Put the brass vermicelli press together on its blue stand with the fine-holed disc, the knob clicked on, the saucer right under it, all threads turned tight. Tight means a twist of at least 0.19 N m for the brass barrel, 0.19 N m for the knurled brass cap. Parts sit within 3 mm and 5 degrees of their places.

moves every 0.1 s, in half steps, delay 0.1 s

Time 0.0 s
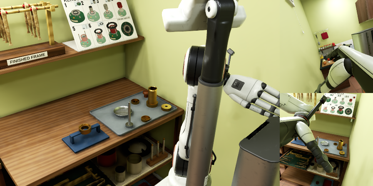C528 R627634487587549500517470406136t521485675i530648677m506649678r482650673l460647646e540573426

hold
Ri499500500m500497500
Ri497500500m500473498r500485502l500497502
Ri494500500m501438479r501441491l502469509
Ri493500499m502424446r502417458l509424494
Rm503445439r503430425l510414454
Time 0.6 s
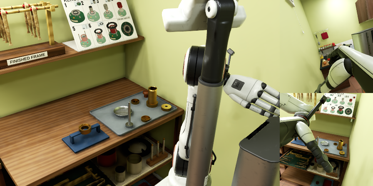C528 R627634487587549500517470406110t521484675i524647677m507584654r483588660l464608655e540573426

Rm502477458r502469435l506446436
Rm501495484l501487452
Rm500499491r501500491l499502479
Rm500500493r501500497l501500495
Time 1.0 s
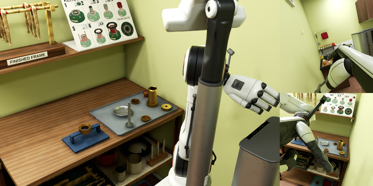C528 R627634487587549500517470406097t521484675i522643678m509562610r485557596l469555589e540573426

Rl501499496 B504498503
Rl501500497 B516492511
B530484520
Rl501501499 B541479527
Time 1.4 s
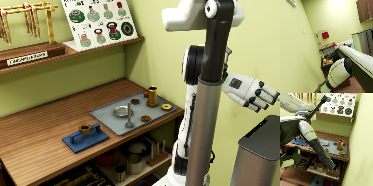C528 R623633496587549504521470407097t521484675i522643678m509562606r486557594l469555585e538573432

B546477531
B545478530
B537481525
B524487517
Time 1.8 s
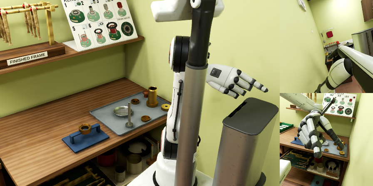C528 R610634523587549511528470409097t521484675i522643678m509562605r486557594l470555585e531573452

hold
R503498493
hold
hold
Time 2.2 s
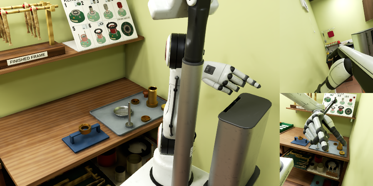C528 R609633525586549512529470409097t521484675i522643678m509562605r486557594l470555585e531573454

hold
R480508515499500506500t500503501i500499500
R461516529500498515500t500509501i500493500
R448522541502494536500t500511501i500491500
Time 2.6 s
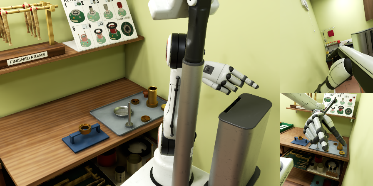C528 R605635529584553512531471409091t522488676i522639679m509562605r486557594l470555585e531573455

R443526547503492558500t500512500i500492499
R446528549502488571500t500512500i500492499
R453530549503482573500t500513500i500489500
R457538549502474571500t500513500i500488500
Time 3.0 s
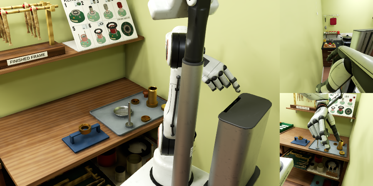C528 R592644539550585518546492412068t522504677i522626678m509562605r486557594l470555585e531573455

R453548554501466564500t500512500i500488500
R445558557499454539500t500511500i500489500
R435564555496444514500t499510500i499495500
R424564550496442500500t499503500i499495500
